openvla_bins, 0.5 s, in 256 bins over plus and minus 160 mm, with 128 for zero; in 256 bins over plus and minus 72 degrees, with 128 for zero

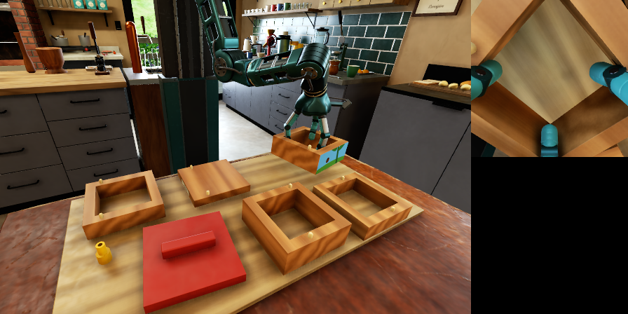R 215 -46 700, -3 88 48, -55 38 -74, 89, tips 0 -58 153, 45 26 156, -42 24 156. Base. Camera 400, 3 -88 -48

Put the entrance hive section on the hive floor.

48 128 98 129 185 163 255 128 128 128 128 128 128 128 128 128 128 128 128
